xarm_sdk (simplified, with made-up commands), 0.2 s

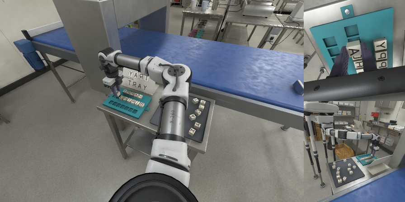R 805 225 57, 1 1 -100, 92 -40 0, 25. Base. Head 2 46. Camera 251 3 559, 70 2 -72, 3 -100 0
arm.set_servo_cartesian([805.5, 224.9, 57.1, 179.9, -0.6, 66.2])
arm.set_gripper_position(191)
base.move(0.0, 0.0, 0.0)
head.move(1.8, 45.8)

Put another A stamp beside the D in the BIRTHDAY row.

arm.set_servo_cartesian([805.3, 223.8, 54.1, 179.8, -0.6, 66.2])
arm.set_gripper_position(0)
base.move(-0.1, -0.2, 0.0)
